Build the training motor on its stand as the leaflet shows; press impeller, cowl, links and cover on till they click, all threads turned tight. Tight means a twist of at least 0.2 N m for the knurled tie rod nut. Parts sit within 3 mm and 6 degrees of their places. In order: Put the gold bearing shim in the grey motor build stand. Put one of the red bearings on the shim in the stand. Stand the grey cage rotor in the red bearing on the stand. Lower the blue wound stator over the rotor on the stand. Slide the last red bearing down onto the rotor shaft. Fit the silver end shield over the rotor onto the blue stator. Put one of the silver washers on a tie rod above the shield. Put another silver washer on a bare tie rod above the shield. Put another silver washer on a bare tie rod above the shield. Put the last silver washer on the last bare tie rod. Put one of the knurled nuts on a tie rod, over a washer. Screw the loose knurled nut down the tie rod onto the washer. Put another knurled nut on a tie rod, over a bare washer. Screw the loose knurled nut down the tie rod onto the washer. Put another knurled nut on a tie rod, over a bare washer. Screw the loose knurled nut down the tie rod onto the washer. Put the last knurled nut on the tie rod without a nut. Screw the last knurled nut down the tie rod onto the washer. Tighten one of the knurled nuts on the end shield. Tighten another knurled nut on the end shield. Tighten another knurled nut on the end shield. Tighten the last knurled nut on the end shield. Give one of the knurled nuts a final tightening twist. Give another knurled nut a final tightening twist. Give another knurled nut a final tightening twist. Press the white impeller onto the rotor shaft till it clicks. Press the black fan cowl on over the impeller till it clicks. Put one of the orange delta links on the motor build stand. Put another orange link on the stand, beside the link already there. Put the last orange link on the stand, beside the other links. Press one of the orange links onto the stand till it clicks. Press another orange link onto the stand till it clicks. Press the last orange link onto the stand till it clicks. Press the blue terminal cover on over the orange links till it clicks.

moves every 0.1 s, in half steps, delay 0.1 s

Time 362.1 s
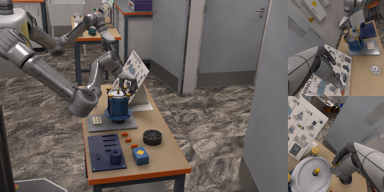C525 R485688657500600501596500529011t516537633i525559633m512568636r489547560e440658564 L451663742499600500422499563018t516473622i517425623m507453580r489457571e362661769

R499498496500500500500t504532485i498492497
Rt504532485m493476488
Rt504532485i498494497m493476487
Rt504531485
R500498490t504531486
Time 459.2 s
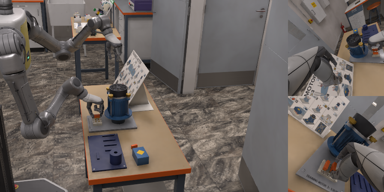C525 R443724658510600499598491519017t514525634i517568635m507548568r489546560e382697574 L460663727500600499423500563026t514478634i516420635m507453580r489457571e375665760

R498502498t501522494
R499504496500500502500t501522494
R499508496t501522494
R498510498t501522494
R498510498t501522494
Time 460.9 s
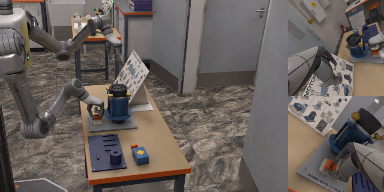C525 R443727658507600499598493518016t515526634i517568635m507548568r489546560e382697574 L460663727500600499423500563026t514478634i516420635m507453580r489457571e375665759

Rt500499500i500500499
Rt500499500
Ri500500499
Rt500499500i500501500
Rt500497500i500504501
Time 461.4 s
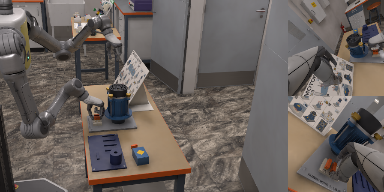C525 R443727658507600499598493518020t514523634i517570635m507548568r489546560e382697574 L460663727500600499423500563026t514478634i516420635m507453580r489457571e375665760

Rt499495500i500510501m500500502r500498504
Rt500497500i500512500m500498508r500499506
Rt500501500i499512500m500499509r500499506
Ri499513500m500499508r500499506
Rt500503500i499513501m500500502r500498505
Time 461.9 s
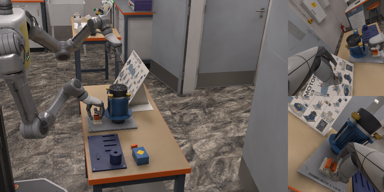C525 R442727658507600499598493518024t514520634i517573635m507547575r489545566e382697574 L460663727500600499423501563026t514478634i516420635m507453580r489457571e375665759

R502490498i499513501m500500502r500499503
R497472497i499514501m500500502
R490456490t500499500i499515500
R489450477i499513500m500501502
R492458459500496500500i499500500
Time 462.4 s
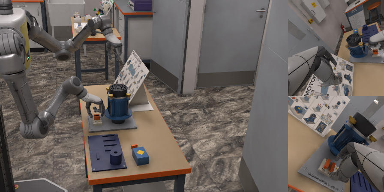C525 R441722658507600499598493518028t514522634i516586635m507546579r489543571e381697574 L461663727500600499423500563026t514478634i516420635m507453580r489457571e375665759

R505476440500494498500t500499500i500492500e506494444
R516494424500492498500i501491500e507488420
R525504411500490498500e504480405
R535504403502490498500e504474396
R545504405503490497500e508466397
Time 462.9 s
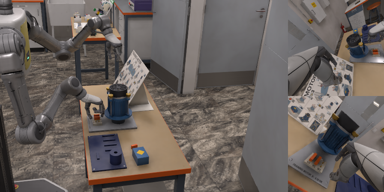C525 R444718641509600500597492524027t514521634i516581635m507547580r489543571e381695558 L460663727500600499423501563026t514478634i516420635m507453580r489457571e375665759

R555504414503490497500e518460408
R568504423501490496500
R576504431501490496500
R584504441503490497500
R589502448503490497500
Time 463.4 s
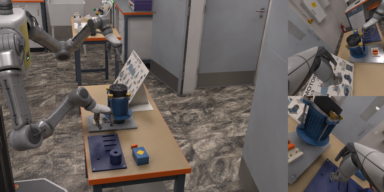C525 R460719619511599502594489533027t514521634i517581635m507547580r489543571e386685534 L460663727500600499423500563026t514478634i516420635m507453580r489457571e375665760

R590500452503490497500
R590500454503490497500e552454468
R588502454503490497500
R579504458503490497500
R565510465
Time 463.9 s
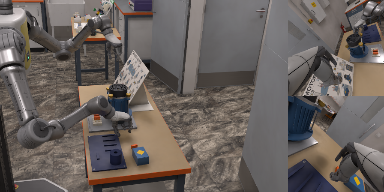C525 R485720606513599506590486542027t514521634i517581635m507547580r489543571e399673525 L461663726500600499423500563026t514478634i516420635m507453580r489457571e375665760

R546518475500496498500
R523530487500496498500
R508532493
R498518498
hold
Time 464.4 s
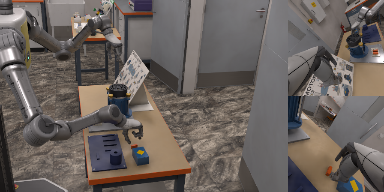C525 R497726600514599507588485546027t514521634i517581635m507547580r489543571e404670524 L461663726500600500423500563026t514478634i516420635m507453580r489457571e375665760

R498500502
hold
hold
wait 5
R496498501
hold
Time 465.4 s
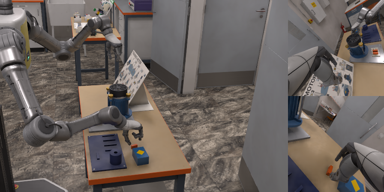C525 R497727600514599507588484546027t514521634i517581635m507547580r489543571e403670525 L461663726500600499423500563026t514478634i516420635m507453580r489457571e375665760

hold
hold
R500514500
R500530500500502500500
R498536500
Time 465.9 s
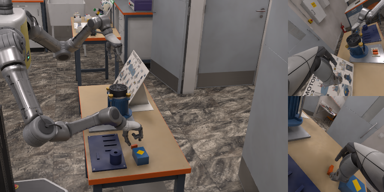C525 R496729601514599507588485546027t514521634i517581635m507547580r489543571e403671525 L461663726500600500423500563026t514478634i516420635m507453580r489457571e375665760

R498530502
R498518502500500498500
hold
hold
Rt500501500i500497500
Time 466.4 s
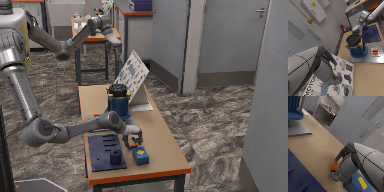C525 R496734601514599507588484545027t514521634i517581635m507547580r489543571e402674528 L460663726500600499423500563026t514478634i516420635m507453580r489457571e375664760

Rt501502500i500495500
hold
Rt501504500i500495500
Ri500495500
Ri500495500
Rt501504500i500495500
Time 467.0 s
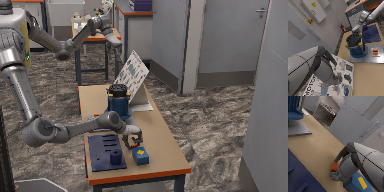C525 R496734601514599507588484545022t514522634i517574635m507547580r489543571e402674528 L460663726500600499423500563026t514478634i516420635m507453580r489457571e375665759

Rt501504500i500495500
Rt501505500i500495500
Rt500503500i500497499
Rt501511498i501490497m500500497r500500498
Rt501519495i502484494r500500497
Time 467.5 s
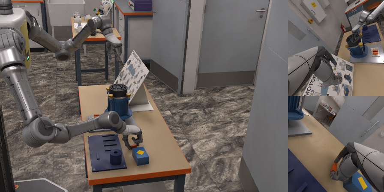C525 R496734601514599507588484545019t514523634i517569636m507547580r489543571e402674528 L460663726500600499423500563026t514478634i516420635m507453580r489457571e375665759

Rt502522495i503482494m500500496r500500497
Rt502522495i503482494m500500497r500500497
Rt502521495m500500497r500500497
Rt502521495i503482494m500500497r500500497
Rt502521495m500500497r500501497
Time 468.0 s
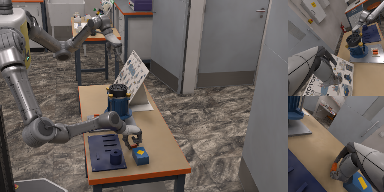C525 R496734601514599507588484545017t514525634i517567635m507548575r489544566e402674528 L460663726500600499423500563026t514478634i516420635m507453580r489457571e375665759

R498494500t502521495m500500497r500501497
R498480500t501521495m500500497r500501497
R491466502t501521495m500500497
R475462503500502500500t501521495m500500497r500501498
R451466508500506500500t501521495m500501497
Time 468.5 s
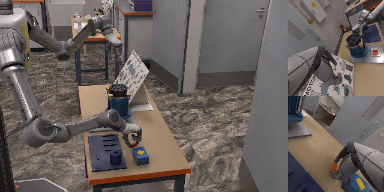C525 R496731601514599507588484545017t514525634i517568635m507548570r489545561e402673527 L461663726500600499423500563026t514478634i516420635m507453580r489457571e375665760

R425474515500508500500t501521495r499502499e457516491
R409480523500508500500t501521495e446524496
R401480532500508500500t501520495e441532508
R402480546500510500500t501520495e442538524
R407482560500510500500t501520495e452544543
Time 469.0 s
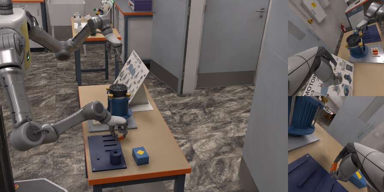C525 R476724606515599506591484539017t514525634i517568635m507549568r488547560e389678525 L460663726500600499423500563026t514478634i516420635m507453580r489457571e375665760

R416484574500510500500t501521495e462548561
R428486587500510502500t501521495e475550577
R439486593500510502500t501521495e484546591
R444486596500510500500t501520495e489542598
R446486597500510500500t501520495e489536598
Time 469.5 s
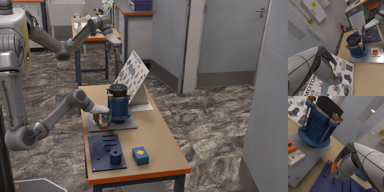C525 R456720626515599505594484530017t514525634i517568635m507549568r488547560e378690542 L461663727500600500423500563026t514478634i516420635m507453580r489457571e375664760

R449486593500508500500t501521495e489530598
R456492582500508500500t502521495e489522588
R465504566500506500500t502521495
R482518545500504500500t502521495
R499532524t502520495
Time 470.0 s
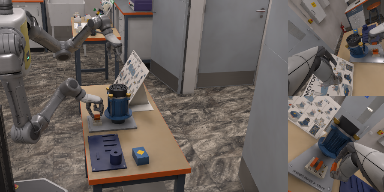C525 R444718649516599503596483522017t514525634i517568635m507549568r488547560e375698565 L460663727500600499423500563026t514478634i516420635m507453580r489457571e375665759

R506530510t502520495
R504516501t502521495
Rt502521495
Rt502521495
Rt502521495
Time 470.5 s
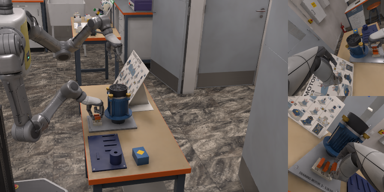C525 R444724653516599503596483521017t514525634i517568635m507549568r488547560e374698569 L461663727500600499423500563026t514478634i516420635m507453580r489457571e375665759

Rt502521495
Rt502521495
Rt502521495
Rt502521495
Rt502521495
Rt502521495
Rt502521495
Rt502521495
R499498496t502521494
Rt502521494
Rt502521495
Rt502520495
Rt502520495
Rt502520495
R498500498500502502500t502520495
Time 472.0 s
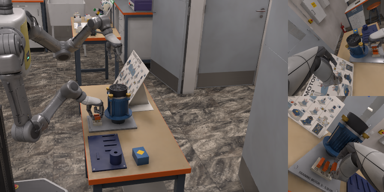C525 R444723653516599503596483521017t514526634i517568635m507549568r488547560e374698568 L460663727500600499423500563026t514478634i516420635m507453580r489457571e375665760

Rt502520495
R500500498501502504500t502520495e516498501
R500500498501504504500t502520495e525496497
R500498498499504504500t502520495e525496497
R498498500499502504500t502520495e521496498
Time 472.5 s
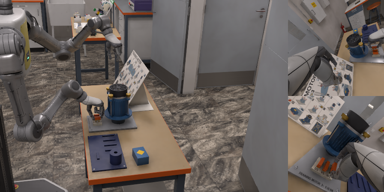C525 R444724653513599503597486519017t514526634i517568635m507549568r488547560e376698568 L460663727500600499423500563026t514478634i516420635m507453580r489457571e375665760

R498498500501502504500t502520495e514498501
R498500498t502520495
R498500498499502504500t502520495
R498500498499502504500t502520495
R498504498500502502500t502520495
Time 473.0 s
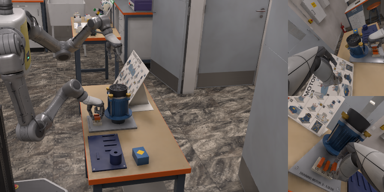C525 R444724653510599503598490517017t514526634i517568635m507549568r488547560e379697569 L460663727500600499423500563026t514478634i516420635m507453580r489457571e375665760

R498508498t502520495
R498510498t502520495
R498510498t502520495
R498510498t502520495
R498508500t502521495
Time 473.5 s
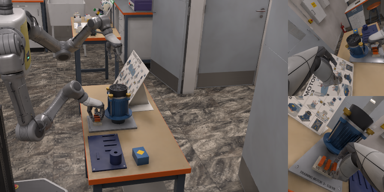C525 R444727653509600502598491516017t514526634i517568635m507549568r488547560e378698569 L460663727500600499423500563026t514478634i516420635m507453580r489457571e375665760

Rt502521495
R498502498t502520495
Rt502520495
Rt502520495
R498498498t502521495
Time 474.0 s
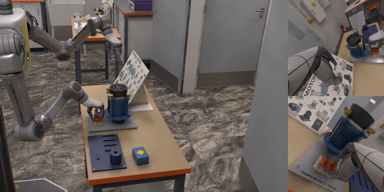C525 R444727653509600502598490516017t514526634i517568635m507549568r488547560e378698569 L460663727500600499423500563026t514478634i516420635m507453580r489457571e375665760

Rt502521495
Rt502520495
Rt502521495
Rt502518496i502484495
Rt501507498i501493498
Rt500499500i500501500
hold
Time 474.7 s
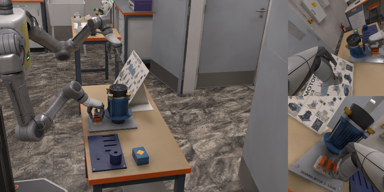C525 R444727653509600502598491516017t514525634i517568635m507549568r488547560e378698569 L460663727500600499423500563026t514478634i516420635m507453580r489457571e375665760

hold
Rt500499500i500501500
Rt500498500i500502500
Rt499495500i500508500m500499502r500499502
Rt500497500m500498507r501497506
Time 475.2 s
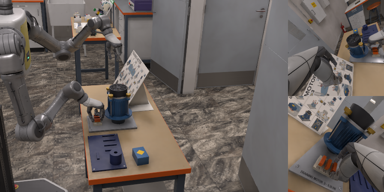C525 R444727653509600502598491516021t514523634i517571636m507549568r488547560e378698569 L460663727500600499423500563026t514478634i516420635m507453580r489457571e375665760

Rt500499500i499505500m500498508r501497507
Rt500502500i499502500m500499508r500498507
R498484498t500503500m499500505r500499505
R498468498m499501504
R498466498499498504500r500500502
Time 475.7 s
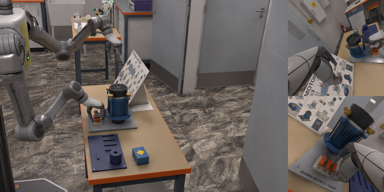C525 R444726653509600502598491516025t514521634i516578636m507546578r489543569e378698569 L460663727500600499423500563026t514478634i516420635m507453580r489457571e375665760

R499474496498496508500
R499484496497494512500
R497494495497494514500
R497496495498496510500
hold
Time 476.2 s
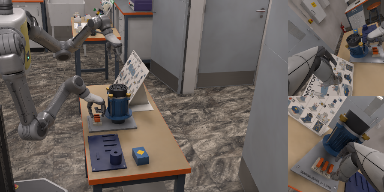C525 R443721652501600501598499520024t514523634i516579636m506547580r489543571e381697571 L461663727500600499423500563026t514478634i516420635m507453580r489457571e375665760

hold
hold
Rt500501500i500502500
Rt502511500i500516500m500499511r500499504
Rt507540495i500546491m498520543r499504528
Rt512563481i505559479m497573552r496542556
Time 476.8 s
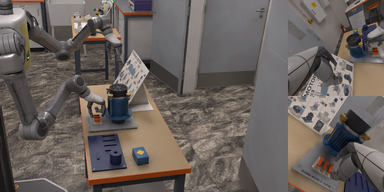C525 R443720652500600500598500521024t514526634i516584636m506546583r489543572e381697571 L460663727500600499423500563026t514478634i516420635m507453580r489457571e375665760

Rt514567466i508556476m497607521r493599537
Rt510544471i508555473m500594483r493602504
Rt505520483i510550475m502563470
Rt500502498i504541477m502552472r500514491
R535496510501496496500t500498500i503519494m501527488
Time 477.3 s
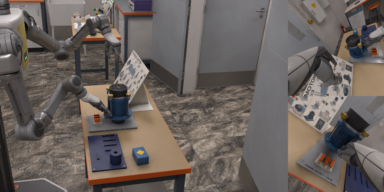C525 R438721650498600500598502520000t530601605i519614630m504617640r481649614e379697571 L458662726501600500423501563026t514478634i516420635m507453580r489457571e375665759

R537496510501496496500t498484498i499490506m500485497r502459518
Rt495465490i499458508m502442473r505412501
Rt495457482i501451502m504440448r507406463
Rt497469482i502458498m503458447r505444443
Rt499485488i501478497r502484460
